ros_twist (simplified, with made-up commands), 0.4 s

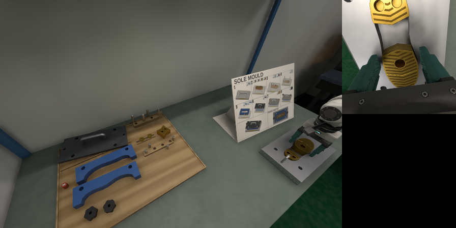R 466 -510 47, 0 0 -100, 99 -11 0, 70. Base. Head -35 42. Camera 511 147 541, 61 -42 -67, -57 -82 0

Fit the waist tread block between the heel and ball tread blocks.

twist: {linear: {x: 0.022, y: 0.021, z: 0.047}, angular: {x: 0.00, y: 0.00, z: 0.09}}
gripper: {position: 0.064}
cmd_vel: {linear: {x: 0.000, y: 0.000}, angular: {z: 0.000}}
head: {pan: 0.00, tilt: 0.00}
